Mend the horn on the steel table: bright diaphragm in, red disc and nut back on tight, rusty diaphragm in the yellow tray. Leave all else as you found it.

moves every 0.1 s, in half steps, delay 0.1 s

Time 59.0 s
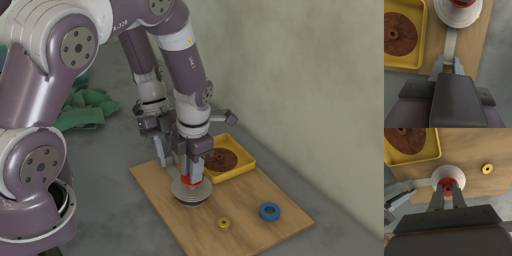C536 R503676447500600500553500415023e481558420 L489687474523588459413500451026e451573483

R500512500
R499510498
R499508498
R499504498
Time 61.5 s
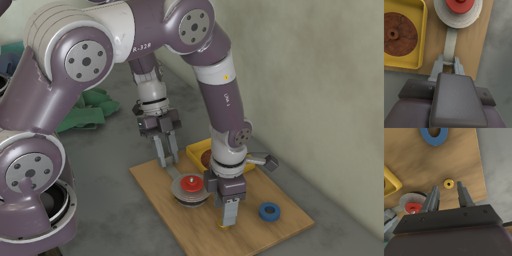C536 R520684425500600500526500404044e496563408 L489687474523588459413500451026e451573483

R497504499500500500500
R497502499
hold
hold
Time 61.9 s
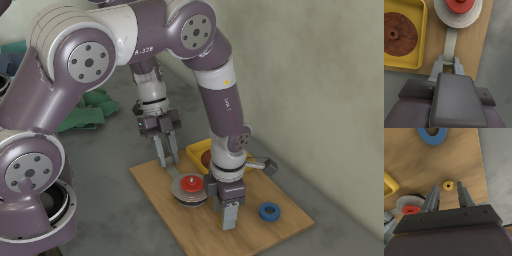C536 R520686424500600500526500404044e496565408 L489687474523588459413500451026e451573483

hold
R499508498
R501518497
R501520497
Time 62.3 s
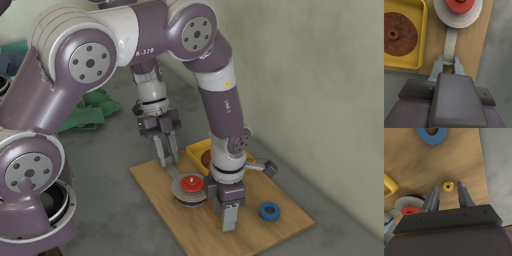C536 R520687424500600500526500404044e496565408 L489687474523588459413500451026e451573483

R499516498
R499508498
hold
hold
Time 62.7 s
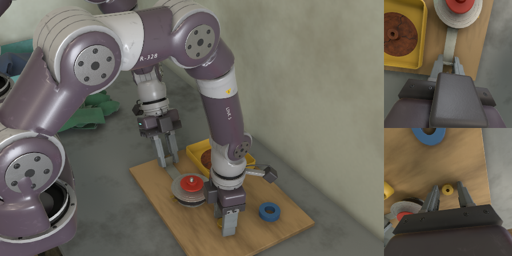C536 R520690424500600500526500404044e498569409 L489687474523588459413500451026e451573483

R497500499500500500460
R497500499500500500460
R499498498500500500468
hold
hold
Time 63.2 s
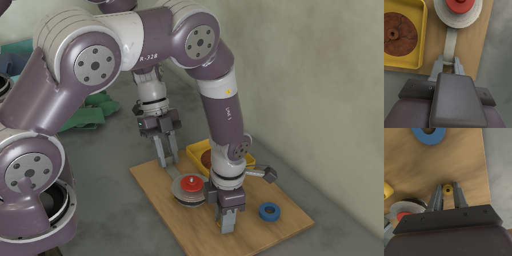C536 R520690424500600500526500404027e498569409 L489687474523588459413500451026e451573483

hold
R496476500
R493452504
R485432519500496500500
R471422535500488500500
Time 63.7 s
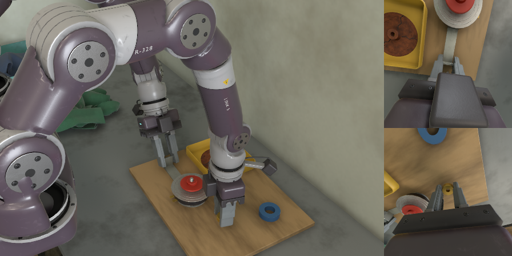C536 R519684425500600500527500404027e496564408 L489687474523588459413500451026e451573483

R455434557500478500500
R443456572499470503500
R443478572499466503500
R450492564501470502500
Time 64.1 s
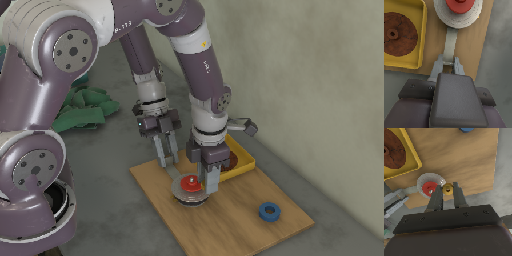C536 R510672438500600499543499410027e486554413 L489687474523588459413500451026e451573483

R465506545503482501500
R478516527
R488516511
R496508502
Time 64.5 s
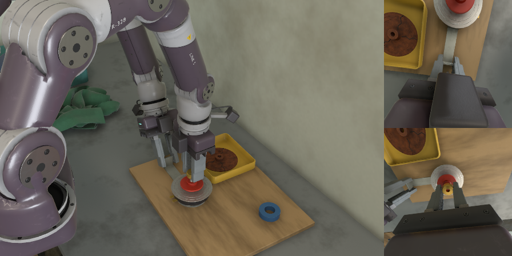C536 R503674446500600500553500415027e481556419 L489687474523588459413500451026e451573483

hold
R499500498
hold
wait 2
R497502499
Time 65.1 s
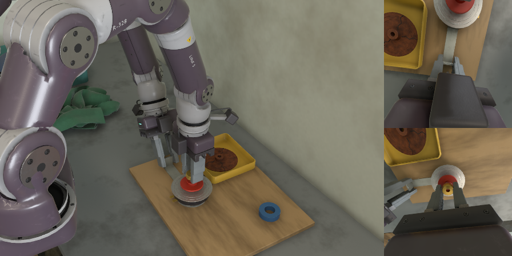C536 R503675446500600500553500415027e481557419 L489687474523588459413500451026e451573483

R497504499
R499506498
R499504498
R499502498
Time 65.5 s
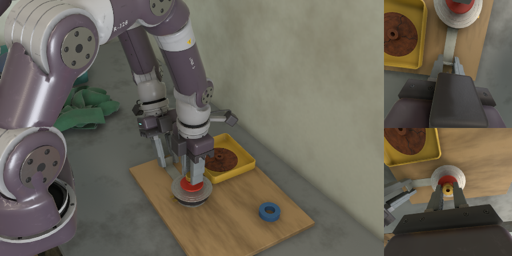C536 R503676447500600500553500415027e481558420 L489687474523588459413500451026e451573483

R499502498500502500500
R499500498500516500500 L497498499
R499500498500536500500
R499500498500566500500
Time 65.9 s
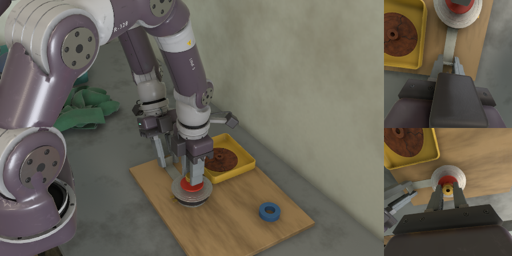C536 R503676447500600500545500411027e481558420 L489687474523588459413500451026e451573483

R499500498498590501500
R499500498498602501500
R499500498500606500500
R499500498500606500500
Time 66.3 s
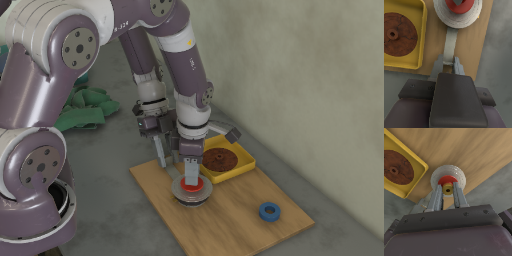C536 R503676446500600500479500402027e482558420 L489687474523588459413500451026e451573483

R499500498500604500500
R499500498500604500500
R499500498500606500500
R499500498501606502500
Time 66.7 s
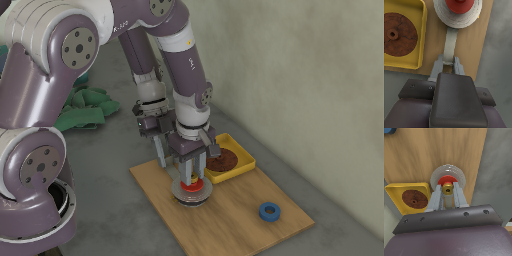C536 R503676446500600500416500446027e481558420 L489687474523588459413500451026e451573483

R499500498501604502500
R499500498500604500500
R499500498500606500500
R499500498500606500500
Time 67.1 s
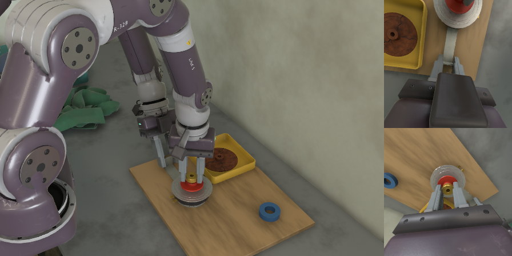C536 R503676446500600500403500523027e481558420 L489687474523588459413500451026e451573483

R499500498501604502500
R499500498501604502500
R500500500500606500500
R500500500500606500500
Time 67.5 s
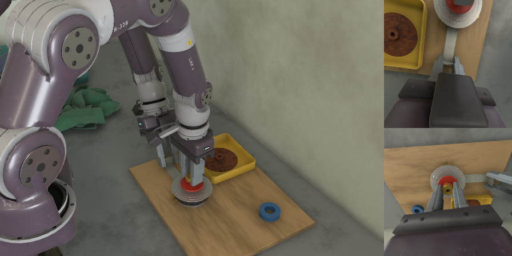C536 R502676446500600499448500585027e481558420 L489687474523588459413500451026e451573483

R500500500500604500500
R500500500500606500500
R500500500502606499500
R499500498502606499500
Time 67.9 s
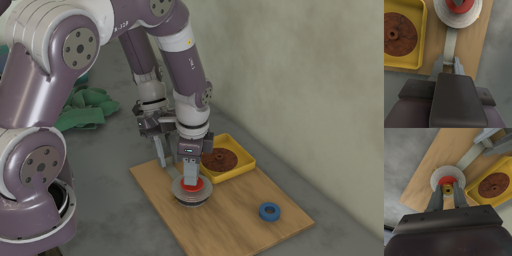C536 R502677447500600499525501597027e481558421 L489687474523588459413500451026e451573483

R500500500502604499500
R500500500500606500500
R500498500500606500500
R500498500502606499500
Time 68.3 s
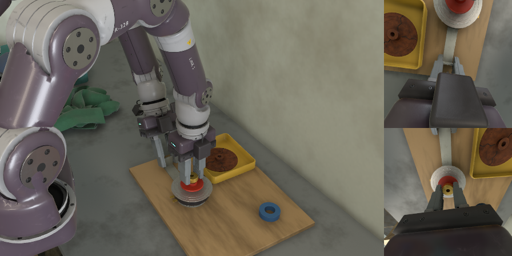C536 R503677447500600499587501550027e481558421 L489687474523588459413500451026e451573483

R499496498502604499500
R499496498502604499500
R501494497500598500500
R499494498500562500500
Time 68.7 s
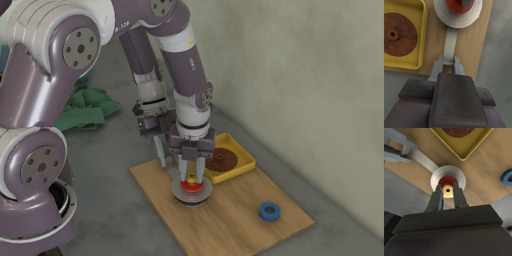C536 R503677447500600500597500474027e482558420 L489687474523588459413500451026e451573483

R499494498
hold
hold
R499498498500500500500
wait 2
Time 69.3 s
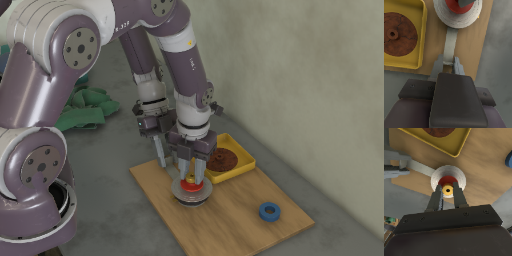C536 R503677447499600500590500457027e482558420 L489687474523588459413500451026e451573483

hold
R499496498500456500510
R499496498500414500508
R499496498502398499500
R498500496502398499500
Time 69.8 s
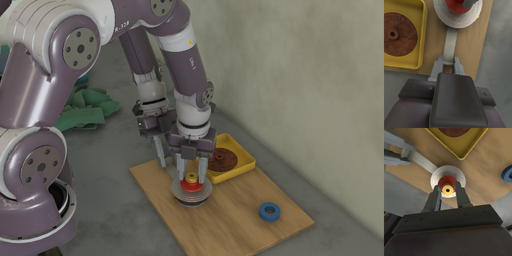C536 R503676447499600500599501487035e482558420 L489687474523588459413500451026e451573483

R498502496500398500500
R499502498500396500500
R499502498502398499500
R499500498502398499500
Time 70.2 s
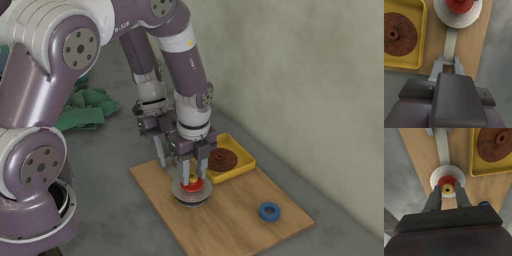C536 R503677447499600500580501561035e482559420 L489687474523588459413500451026e451573483

R499498498499398498500
R497498499499398498500
R497500499500398500500
R499500498500398500500
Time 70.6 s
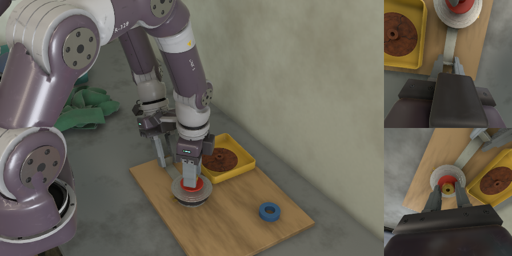C536 R503677446500600500515500599035e481559420 L489687474523588459413500451026e451573483

R499498498500398500500
R499498498500398500500
R499498498500398500500
R499498498500398500500
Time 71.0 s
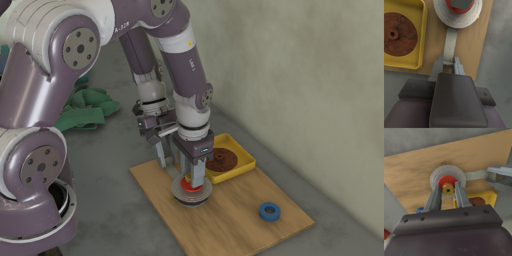C536 R503677446500600500442500581035e482559420 L489687474523588459413500451026e451573483

R499498498500396500500
R499498498500398500500
R497498499502398499500
R497498499502398499500
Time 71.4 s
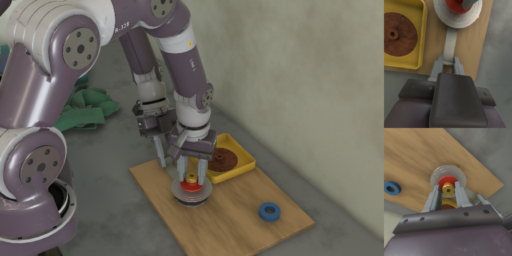C536 R503677446500600499401500517035e482559420 L489687474523588459413500451026e451573483

R499498498500398500500
R499498498500398500500
R499500498500398500500
R499500498501398497500
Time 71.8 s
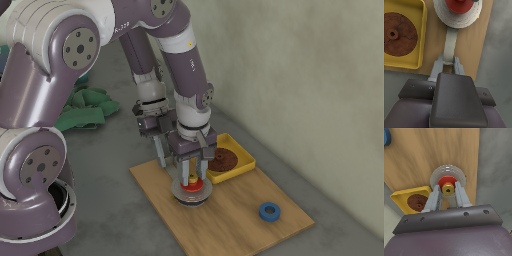C536 R503677446499600500424499435035e482559420 L489687474523588459413500451026e451573483

R499498498502398499500
R497498499500398500500
R499498498500398500500
R499498498502412499465
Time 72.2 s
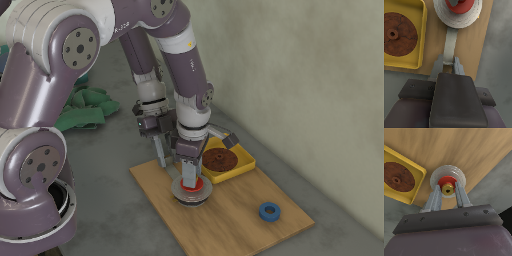C536 R503677446500600500481500402035e482559420 L489687474523588459413500451026e451573483

R499498498502486499500
R497498499500566500500
R499498498500604500500
R499498498500610500500
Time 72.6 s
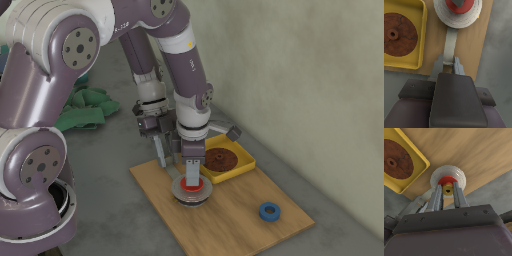C536 R503677446500600500493500400027e482559420 L489687474523588459413500451026e451573483

R499498498500610500500
R497498499498612501500
R497498499500612500500
R500500500500610500500
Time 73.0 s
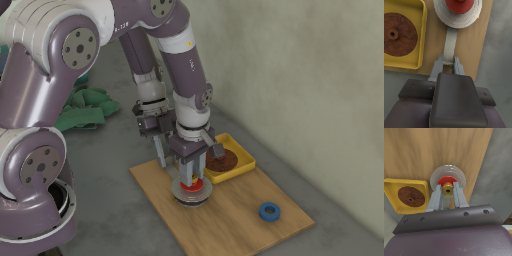C536 R503677446500600500421500438027e482559420 L489687474523588459413500451026e451573483

R500498500501610502500
R500498500501612502500
R500500500500610500500
R500500500500610500500
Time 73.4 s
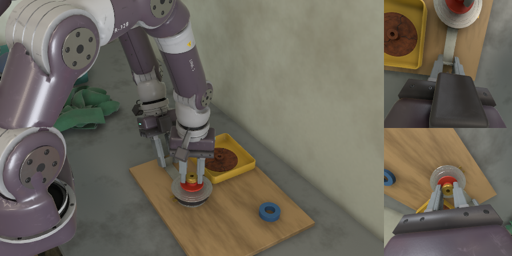C536 R503677446500600500401500517027e482559420 L489687474523588459413500451026e451573483

R500500500500610500500
R500500500500610500500 L497498499500500500500
R502500499502612499500
R502500499502612499500
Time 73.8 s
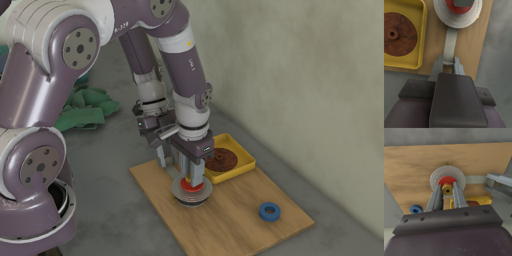C536 R502677446500600499446501584027e482559421 L489687474523588459413500450026e451573483

R502500499500612500500
R502500499500610500500
R502500499502610499500
R501500497502610499500
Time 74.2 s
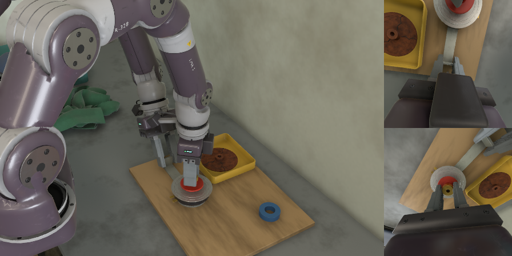C536 R502677447500600499526501596027e482559421 L489687474523588459413500450026e451573483

R501498497502612499500
R501498497500612500500
R501498497500610500500
R501498497499610498500
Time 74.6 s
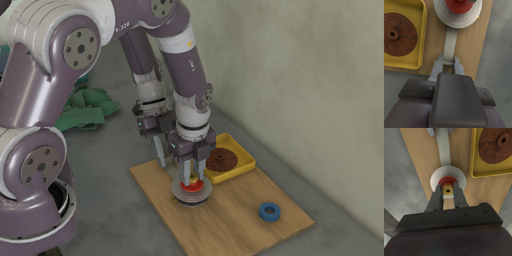C536 R502677447499600500589501545027e482559421 L489687474523588459413500451026e451573483

R501498497499610498500
R501498497500602500500
R500498496500566500500
hold
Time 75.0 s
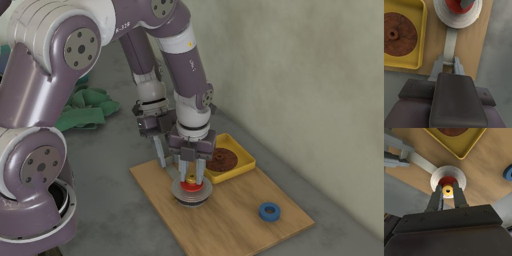C536 R503677447499600500594501467027e482559421 L489687474523588459413500451026e450573483

hold
hold
R499498498500500500500
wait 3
R499498498500500500500
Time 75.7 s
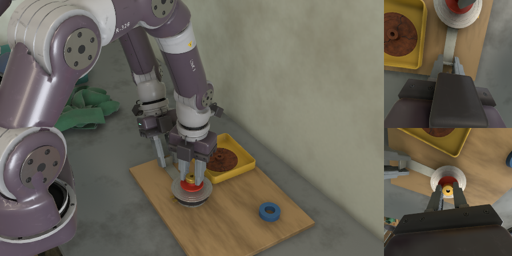C536 R503677447499600500590501457027e482559421 L489687474523588459413500451026e450573483

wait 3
R499498498499452498510
R498498496501406497508
R498498496502390499500
R499500498500390500500
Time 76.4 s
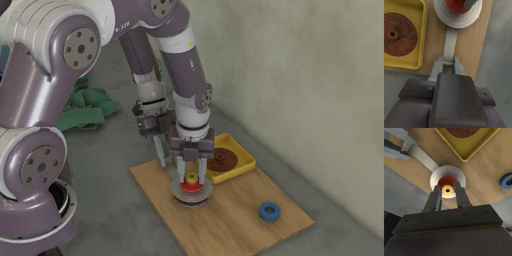C536 R503677446500600500600500500035e482559421 L489687474523588459413500451026e450573483

R499500498500390500500
R497498499500390500500
R497498499500388500500
R499498498500388500500
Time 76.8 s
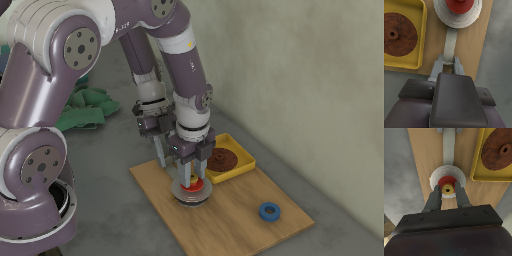C536 R503677446500600500567500574035e482559420 L489687474523588459413500451026e450573483

R499498498500390500500
R500498500500390500500
R498498501500390500500
R497498499502390499500
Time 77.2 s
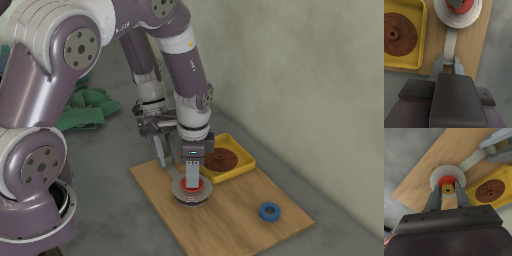C536 R503677446500600500490500600035e482559421 L489687474523588459413500451026e450573483

R499498498502390499500
R499498498500390500500
R499498498499390498500
R499500498499390498500
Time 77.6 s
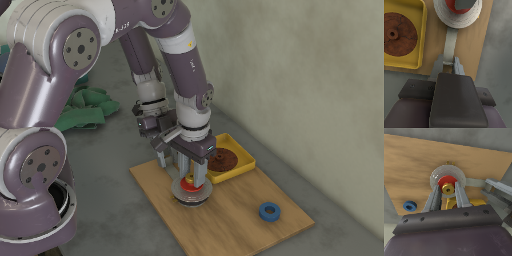C536 R503677446500600500420500560035e482559420 L489687474523588459413500451026e450573483

R497500499500388500500
R497498499500390500500
R499498498500390500500
R499498498500390500500
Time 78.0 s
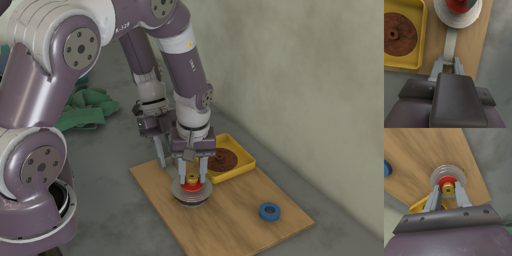C536 R503677446500600500402500481035e482559421 L489687474523588459413500451026e450573483

R499498498502390499500
R497498499502390499500
R497498499500390500500
R499498498500390500500
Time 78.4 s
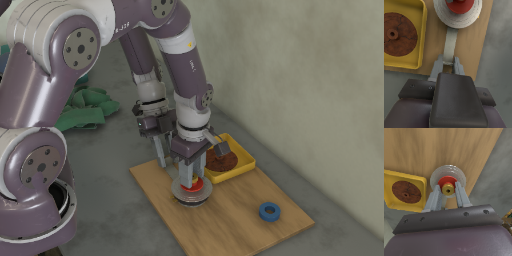C536 R503677446500600500448500414035e482559420 L489687474523588459413500451026e450573483

R499498498502390499500
R499498498502404499465
R497498499500482500500
R497498499500564500500
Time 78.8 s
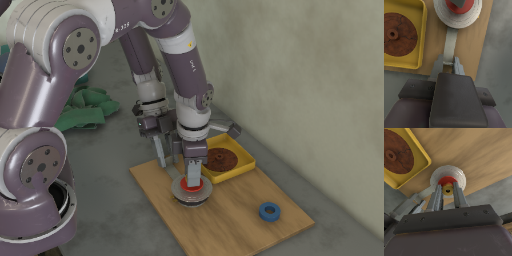C536 R503677446500600500516500401027e482559420 L489687474523588459413500451026e450573483

R497498499500604500500
R497498499500610500500 L497498499
R497498499500612500500
R497498499500610500500
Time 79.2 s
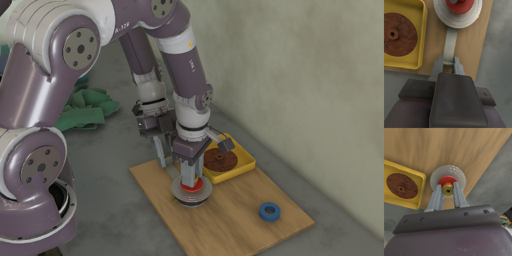C536 R503677446500600500444500417027e482559420 L489687474524588459413500451026e450573483

R500498500500610500500
R500498500501610502500
R500498500501612502500
R500500500500610500500
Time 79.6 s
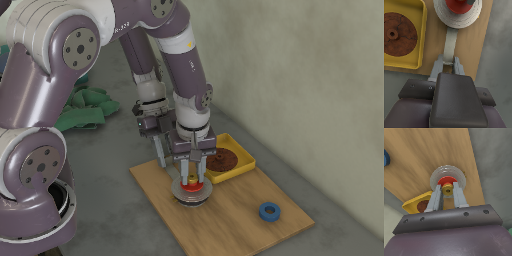C536 R503677446500600500401500486027e482559420 L489687474523588459413500451026e450573483

R500500500500610500500
R500500500500610500500
R500500500500610500500
R500500500500612500500
